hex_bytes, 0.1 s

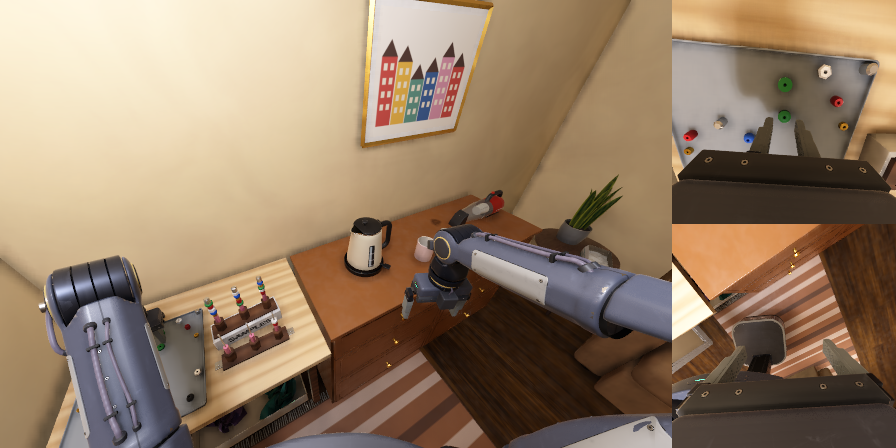R 232 505 317, 1 100 0, 100 -1 5, 110. L -571 720 347, 0 100 0, 89 0 46, 31. Base. Camera 1568, 0 60 80, 100 0 0

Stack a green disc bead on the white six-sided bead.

8008008008008008000008097FD7FC800800800B88800800800
